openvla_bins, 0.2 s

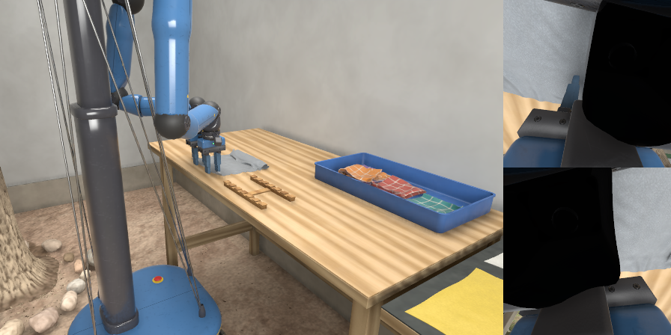R -150 5 1412, 1 94 34, 84 -19 51, 31. L -210 -27 1505, 1 94 34, -84 19 -51, 29. Base. Camera 478, 1 -95 -32

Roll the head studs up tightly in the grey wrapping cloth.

129 128 129 128 129 126 57 129 128 129 129 129 127 60 128 128 128
